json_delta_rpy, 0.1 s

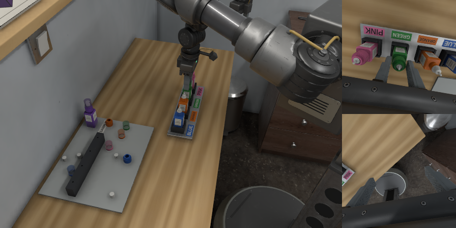R 541 -265 204, 0 0 -100, 0 -100 0, 110. L 506 101 105, 0 0 -100, -44 90 0, 34. Base. Camera -69 847 815, 48 -55 -68, -73 -68 3

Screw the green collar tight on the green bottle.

{"left": {"position": {"x": 0.3, "y": -0.1, "z": -0.1}, "rotation": {"roll": 0.0, "pitch": 0.0, "yaw": 10.0}}}
